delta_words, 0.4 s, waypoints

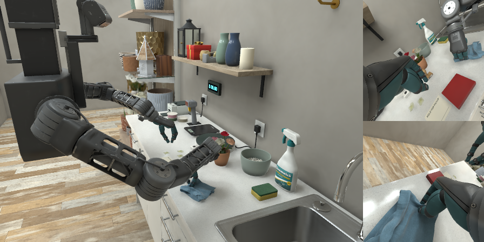R 40 645 988, 5 100 -4, -75 6 66, 0, tips 15 32 124, 17 49 125, 7 44 68, -10 40 60. L -60 517 1189, 18 98 -1, -98 18 7, 5, tips 15 -37 125, 21 -57 126, 4 -57 126, -13 -57 122. Base. Camera 1571, 0 33 94, 100 0 0

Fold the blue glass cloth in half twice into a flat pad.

R right 2 up 12 near 2 cw 2t502518495i503485493m500500495r500502496 L left 1 tipaway 0 close 1t500500500i500500500m500500500r500501500 B500500500
